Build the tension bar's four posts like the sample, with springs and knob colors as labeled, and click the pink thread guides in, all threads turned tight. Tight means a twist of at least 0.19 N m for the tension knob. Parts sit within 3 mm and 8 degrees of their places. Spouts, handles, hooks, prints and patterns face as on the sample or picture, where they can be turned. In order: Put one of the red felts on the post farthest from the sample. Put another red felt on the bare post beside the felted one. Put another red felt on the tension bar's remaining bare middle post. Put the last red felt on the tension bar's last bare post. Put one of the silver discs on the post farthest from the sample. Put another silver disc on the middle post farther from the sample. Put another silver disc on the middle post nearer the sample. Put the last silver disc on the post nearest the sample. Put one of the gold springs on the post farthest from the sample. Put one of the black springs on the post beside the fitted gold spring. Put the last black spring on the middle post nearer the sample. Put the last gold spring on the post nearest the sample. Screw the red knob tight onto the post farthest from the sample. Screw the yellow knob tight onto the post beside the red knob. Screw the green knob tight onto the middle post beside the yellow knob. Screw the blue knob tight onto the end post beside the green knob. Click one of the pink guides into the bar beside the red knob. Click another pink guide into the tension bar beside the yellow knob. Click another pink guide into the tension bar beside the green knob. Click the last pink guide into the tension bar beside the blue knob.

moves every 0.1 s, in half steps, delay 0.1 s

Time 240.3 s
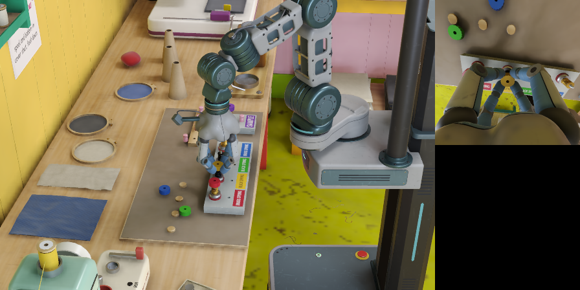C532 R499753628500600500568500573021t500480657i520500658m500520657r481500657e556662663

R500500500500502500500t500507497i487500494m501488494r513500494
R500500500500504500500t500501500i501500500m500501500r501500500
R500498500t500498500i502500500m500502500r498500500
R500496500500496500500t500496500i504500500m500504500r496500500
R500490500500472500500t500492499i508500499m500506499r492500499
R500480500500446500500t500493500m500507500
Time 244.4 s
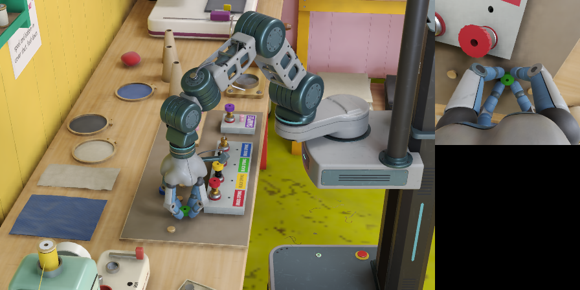C532 R478766600500600500440500420023t500479658i520500658m500521658r479500657e524675650

R501478503500462500500t500513494
R505460510500434500500i483500491r516500492
R511442520500410500500
R516436536500398500500
R524442551500396500500
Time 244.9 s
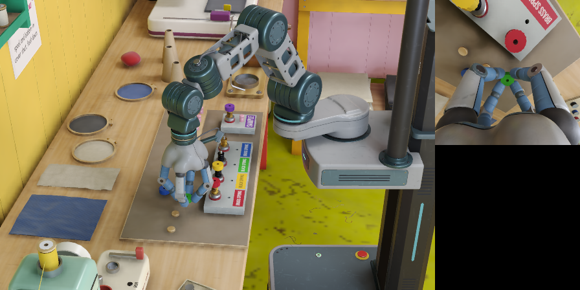C532 R480755604500600500499500400021t500480657i520500657m500520658r479500657e527671657

R532454564501394498500
R535466571501394498500
R535476576502394501500
R537484578502394501500
R538492579501394498500
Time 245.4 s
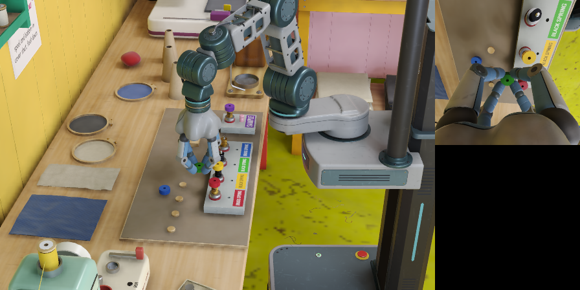C532 R489746623499600500582500442021t500480657i520500657m500520658r479500657e536664677

R537498578501394498500
R537502578500394500500
R537506576502394501500
R532510566503404499500
R523514549501420498500
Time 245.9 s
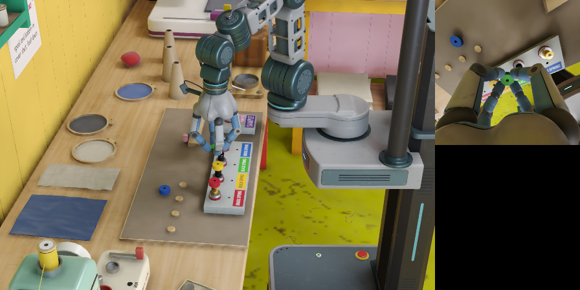C532 R499747643499600500595501532021t500480657i520500657m500520658r479500657e544662696

R514514529501446498500
R507506513500474500500
hold
hold
hold
R498502499
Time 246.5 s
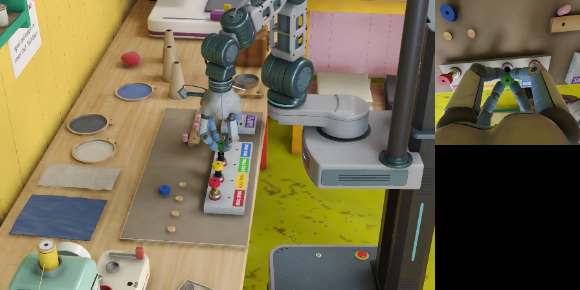C532 R501749647500600500584500555021t500480657i520500657m500520658r479500657e545662700

R498506499
R498510499
R500510500
R500510500
R500508500
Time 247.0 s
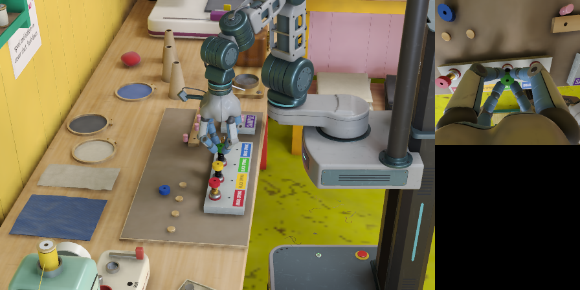C532 R500751647500600500584500555021t500480657i520500657m500520658r479500657e545662699

R500506500
R500504500
hold
hold
R500502500500526500500t500511495m500482491
R500502500500556500500
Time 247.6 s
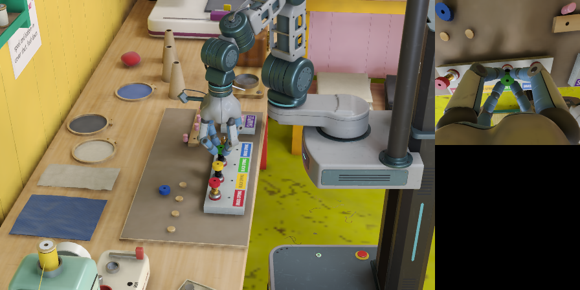C532 R501752647500600500587500549021t500480657i520500657m500520657r479500657e545662699

R500502500500584500500t500510496i485500492r514500493
R500502500500602500500m500483492
R498502499500614500500
R498502499501616498500
R498502499500616500500
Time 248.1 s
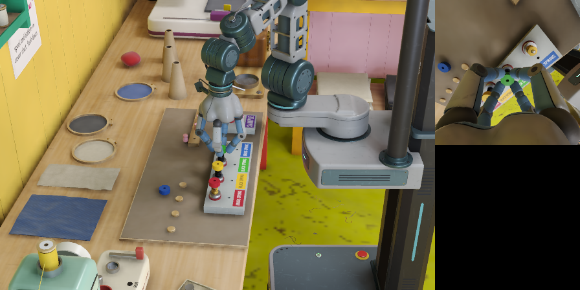C532 R501752647500600500592500462021t500480657i520500657m500520658r479500657e546662697

R498502499500616500500
R498502499500616500500
R498502499500616500500
R498502499500616500500
R498502499500616500500
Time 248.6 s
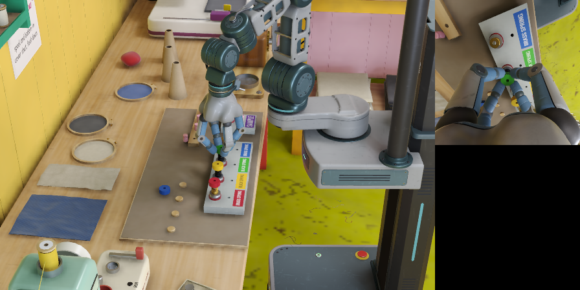C532 R501752647500600500513500401021t500480657i520500657m500520658r479500657e549662695

R498502499500616500500
R498502499500616500500
R498502499500616500500
R498502499500616500500
R498502499500616500500e518502476
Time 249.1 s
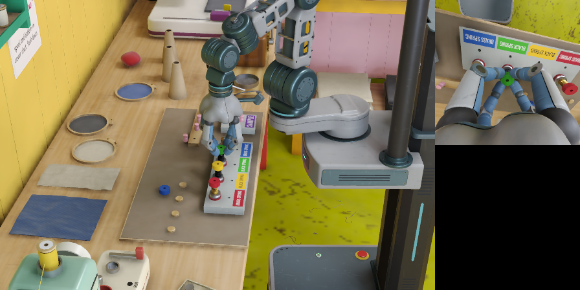C532 R501752647500600500421500439021t500480657i520500657m500520658r479500657e552662691

R498502499500616500500
R498502499500616500500
R497502501500614500500
R499502502500614500500
R499502502500616500500
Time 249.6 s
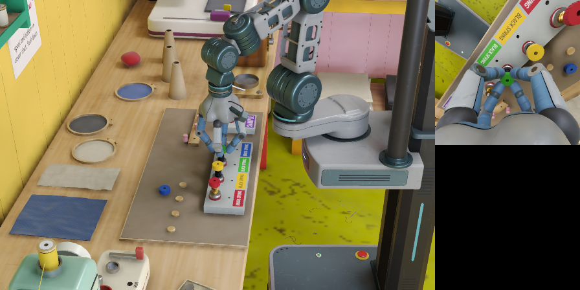C532 R501752647500600500407500537021t500480657i520500657m500520658r479500657e557662685

R500502500500616500500
R500502500500616500500
R500502500500616500500
R500502500500616500500
R500502500500616500500
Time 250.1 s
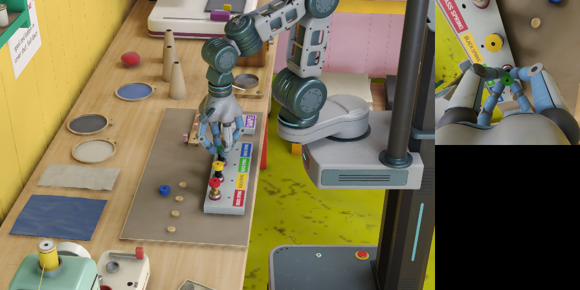C532 R501752647500600500486500599021t500480657i520500657m500520658r479500657e561662678

R500502500500616500500i486500493m501484492
R500502500502616501500
R500502500502608501500
R500502500500568500500
R500502500500526500500
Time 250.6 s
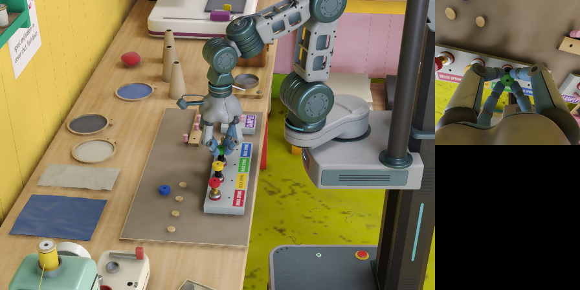C532 R501752647500600500570500572021t500480657i520500657m500520658r479500657e564662672

R500502500500506500500
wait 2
Rt500505498i493500497m500492497r507500497
R500502500500498500500t500501500i501500500m500501500r501500500
R500502500500478500500t500498500i502500500m500502500r498500500
R500502500500450500500t500496500i504500500m500504500r496500500
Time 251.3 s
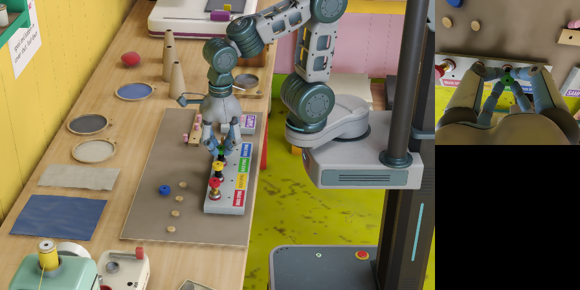C532 R501752647500600500570500571024t500479658i521500657m500522658r478500657e564662672

R500502500501420498500t500491500i508500500m500508500r491500500
R500500500500398500500m500508499
R500500500500388500500m500505499r496500500
R500500500500386500500
R500500500500386500500t500500499
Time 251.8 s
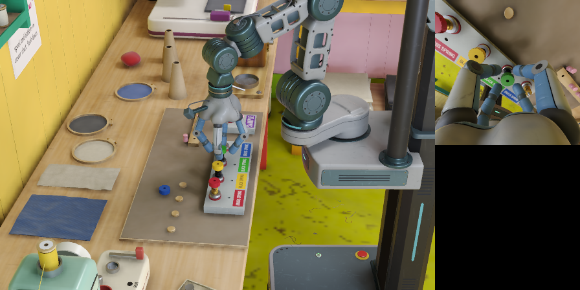C532 R501752647500600500495500600041t500470658i529500657m500530657r470500657e561662677

R500500500500386500500
R502500501500386500500
R500500500501386498500
R500500500501386498500
R500500500498386499500
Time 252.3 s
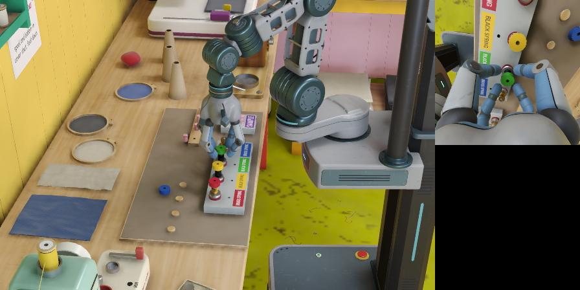C532 R501752647500600501411499546040t500470657i530500657m500530657r471500657e557662684

R500500500498386499500
R499500502500386500500
R500500500500386500500
R500500500500386500500
R499500502500386500500
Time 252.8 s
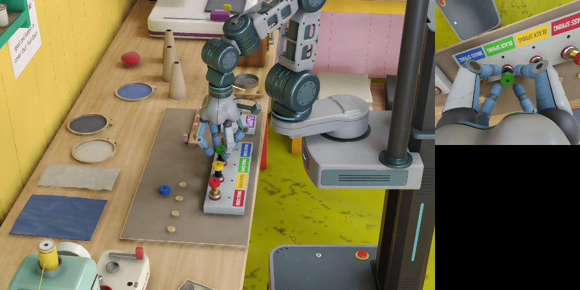C532 R501752647500600500416500446040t500470657i530500657m500530657r471500657e553662690

R500500500500386500500
R500500500500386500500
R500500500500386500500
R500498500500386500500
R500500500500386500500
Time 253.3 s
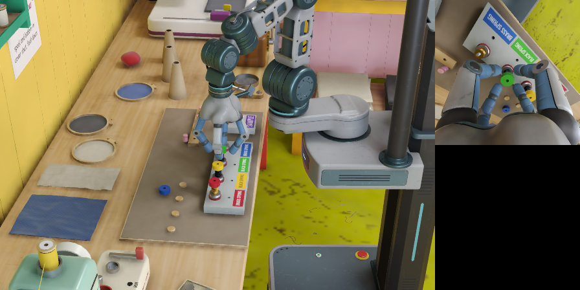C532 R501752647500600500505500400040t500470657i530500657m500530657r471500657e549662694

R500500500500386500500
R500500500500386500500
R500500500500386500500
R500500500500386500500t500504500i496500500m500496500r504500500
R499500502500386500500
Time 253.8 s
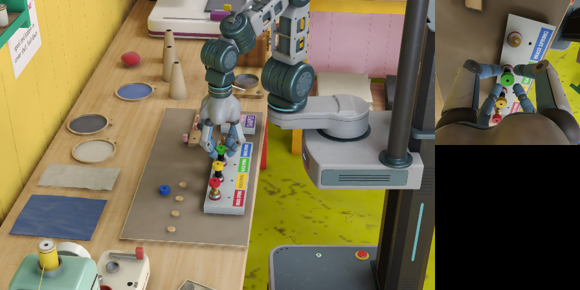C532 R501752647500600500589500454040t500470657i530500657m500530657r471500657e546662696

R499500502500386500500i496500500
R500498500500386500500t500504500i495500500m500496500r504500500
R500500500500394500500m500496500r504500500
R500500500498432499500t500504500i495500500r504500500
R500500500498478499500t500504500i495500500m500496500r504500500
